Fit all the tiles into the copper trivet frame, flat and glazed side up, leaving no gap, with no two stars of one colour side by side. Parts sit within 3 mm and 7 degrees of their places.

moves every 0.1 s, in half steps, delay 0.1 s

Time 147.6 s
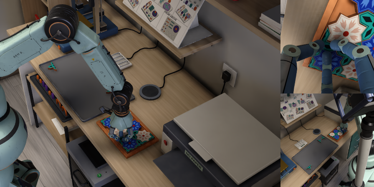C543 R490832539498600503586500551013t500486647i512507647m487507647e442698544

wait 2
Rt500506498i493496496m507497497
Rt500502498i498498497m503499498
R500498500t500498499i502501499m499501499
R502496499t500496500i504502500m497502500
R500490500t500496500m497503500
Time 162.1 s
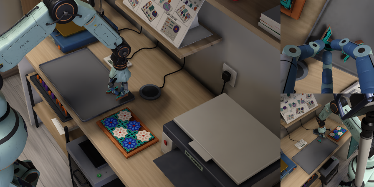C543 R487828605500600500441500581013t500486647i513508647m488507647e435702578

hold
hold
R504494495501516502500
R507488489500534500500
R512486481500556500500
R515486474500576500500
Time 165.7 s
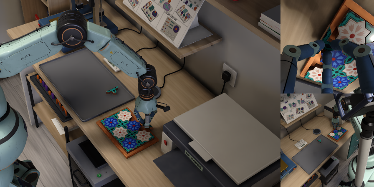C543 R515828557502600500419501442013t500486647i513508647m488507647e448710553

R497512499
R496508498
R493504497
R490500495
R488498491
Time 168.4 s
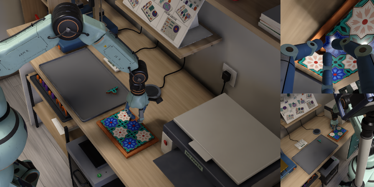C543 R504827569502600500446501416019t500483647i515508647m485509647e442702560

R437496623499410503500
R436500626499406503500
R438500625501406502500
R441506618501412502500
R447510605501422502500
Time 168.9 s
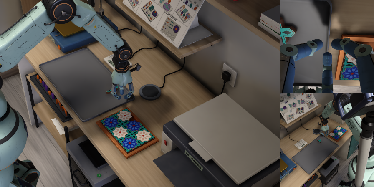C543 R487827602501600500529500404019t500483647i515508647m485509647e434699577

R460516581501440502500
R474518553501462502500
R488512526501482502500
hold
hold
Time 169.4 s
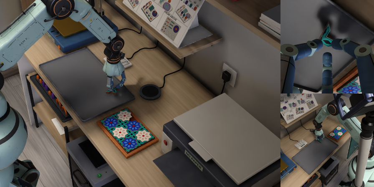C543 R480830615500600500559500419019t500483647i515508647m485509647e432702584

R499500498
R500502500
R500514500
R499526498
R500522500
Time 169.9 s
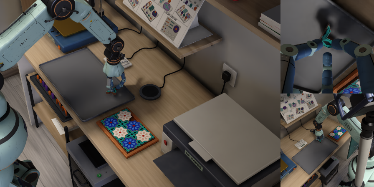C543 R480833615500600500558500419019t500483647i515508647m485509647e433704585

R500512500
hold
hold
Rt500505500i495497500m504497500
hold
Rt500505500i495497500m504497500
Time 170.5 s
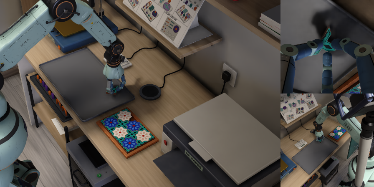C543 R480834615500600500558500419015t500485647i513507647m487508647e433704585

Rt500500499m501500500
Rt500504498i494497497m505497497
Rt500506497i491495495m508495495
hold
R500498500
R500492500
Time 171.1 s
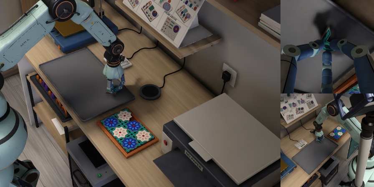C543 R480834615500600500558500419013t500485647i512506648m487507647e433704585

R500476500
R500464500
R500474500
hold
hold
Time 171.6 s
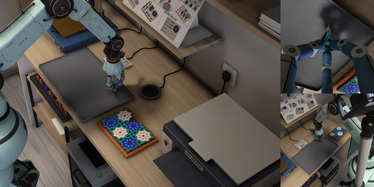C543 R480828615500600500558500419013t500485647i512506648m487507647e431701584

hold
hold
R508488486500512500500
R519478470500530500500
R529480447500552500500
R539486429500572500500
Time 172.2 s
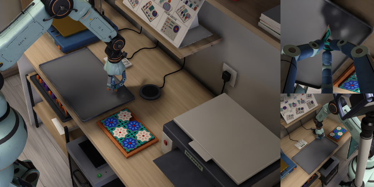C543 R482825611500600500545500411013t500485647i512506648m487507647e432699580

R546492418500584500500
R552496412500592500500
R551500410497592499500
R550502409497592499500
R548506414499588498500
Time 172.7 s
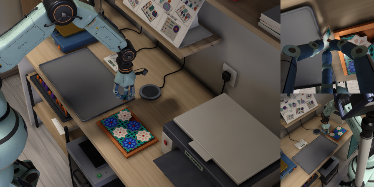C543 R496824588500600500465500406013t500485647i512506648m487507647e438700567

R544512422499580498500
R533518442500560500500
R521522461498540501500
R510514482497520499500
hold
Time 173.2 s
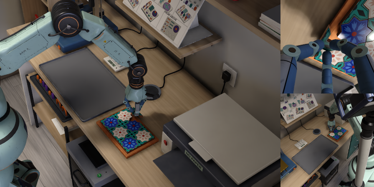C543 R505828571499600500419499441013t500485647i512506648m487507647e444705561

hold
hold
hold
R500506500501500497500
R500512500
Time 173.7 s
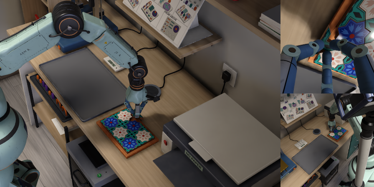C543 R505829571501600500419500442013t500485647i512506648m487507647e444705561

R497510499
R496508498
R492504495
R489500493
R488498491
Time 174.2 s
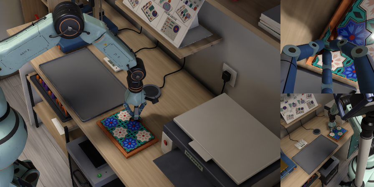C543 R504831570501600500419501442013t500485647i512506648m487507647e444705560

R488500491
R490502492
R494502494
R496504498
R497508499
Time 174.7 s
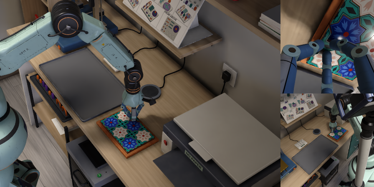C543 R502831569501600500419501442013t500485647i512506648m487507647e443704560

R500510500
R500508500
R500504500
hold
R500502500
hold
Rm508496496
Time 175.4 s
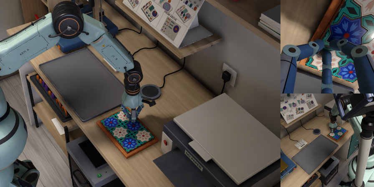C543 R502832569501600500419501442013t500485647i512506647m487507647e444705560

R500500500t500504498i495498497m506498497
Rt500500499i500501498m501501498
R500498500t500496499i504503499m497503499
R500496500t500496500i505503500
R500490500m496502501
R499486498t500494500i506504500m494503500
R499478491t500483500i515509500m485509500
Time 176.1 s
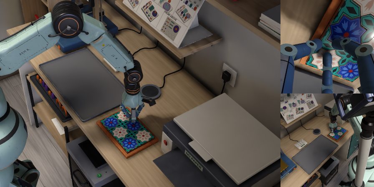C543 R502831569501600500419501442022t500481647i516509647m484509646e443703560

R500470481t500472500i524514500m476514500
R500456469i521512500m479512500
R498444459501500502500
R499432449
R497428445m498501500
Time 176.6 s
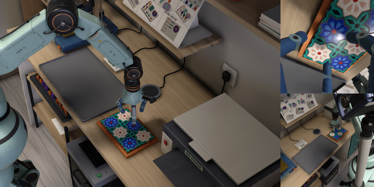C543 R501819561501600500419501442078t500453647i540523647m460523646e438695554

R498428447499500503500
R500436453
R500450465
R500468477
R500484488
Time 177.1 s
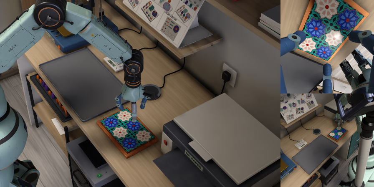C543 R501803549500600500419500442080t500452647i541524647m459524646e432687548

hold
hold
hold
hold
hold
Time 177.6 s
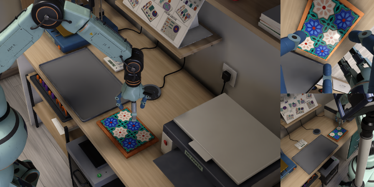C543 R501801548500600500419500442080t500452647i541524647m459524646e431687548

hold
hold
hold
hold
hold
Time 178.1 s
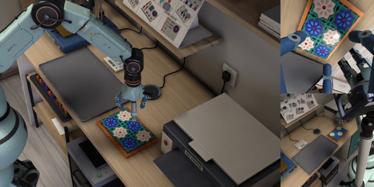C543 R501802548500600500419500442080t500452647i541524647m459524646e431687548

done
